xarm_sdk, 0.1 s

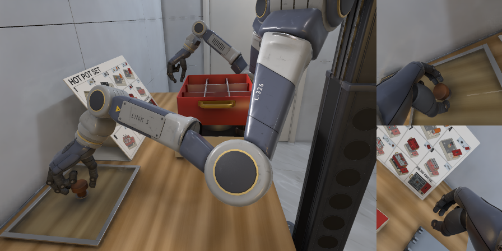R 464 -348 142, 0 0 -100, 96 26 0, 14, tips 15 32 125, 24 61 126, 6 61 125, -10 40 66, -22 39 60. L 562 286 41, 1 0 -100, -91 -41 -1, 45, tips 15 -17 124, 24 -76 125, 7 -77 126, -10 -40 66, -22 -39 59. Base. Camera 190 653 399, 21 -88 -43, -98 -21 -5
right.set_servo_cartesian([463.7, -348.1, 142.2, -179.8, -0.1, 105.3])
right.set_gripper_position(126)
right.move_thumb(14.7, 31.9, 124.9)
right.move_index(23.5, 61.0, 125.6)
right.move_middle(5.8, 61.3, 125.4)
right.move_ring(-10.1, 40.2, 65.9)
right.move_little(-21.8, 38.8, 59.8)
left.set_servo_cartesian([561.9, 285.8, 40.6, -179.7, -0.1, -65.7])
left.set_gripper_position(396)
left.move_thumb(15.2, -17.0, 124.2)
left.move_index(24.1, -76.4, 125.1)
left.move_middle(6.6, -77.2, 125.6)
left.move_ring(-9.8, -40.3, 65.9)
left.move_little(-21.5, -39.2, 59.3)
base.move(0.0, 0.0, 0.0)

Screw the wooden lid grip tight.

right.set_servo_cartesian([463.5, -347.8, 142.3, -179.8, -0.1, 105.3])
right.set_gripper_position(129)
right.move_thumb(14.7, 31.4, 124.9)
right.move_index(23.5, 61.9, 125.6)
right.move_little(-21.5, 38.7, 59.8)
left.set_servo_cartesian([561.3, 286.5, 39.2, -179.9, 0.4, -65.2])
left.set_gripper_position(397)
left.move_thumb(15.3, -17.1, 124.2)
left.move_index(24.0, -75.9, 125.1)
left.move_ring(-9.9, -39.9, 66.3)
left.move_little(-21.3, -39.2, 59.4)
